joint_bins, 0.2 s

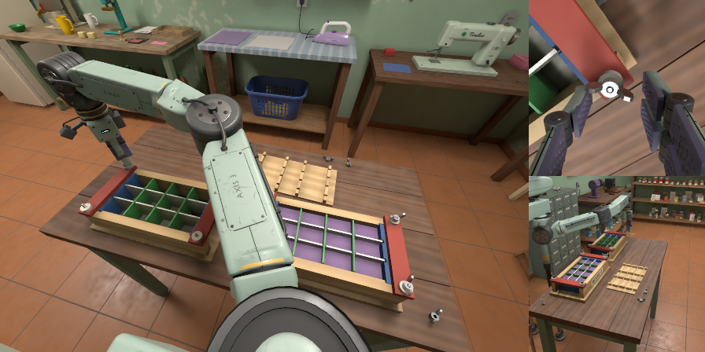R joints -27 104 -91 61 -78 96 -56, 568 547 124, 1 0 -100, 59 81 1, 44. Torso joints 619. Base. Camera 233 21 548, 65 18 -74, 27 -96 0

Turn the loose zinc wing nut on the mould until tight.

117 127 127 117 126 129 112 95 128 128 128 128
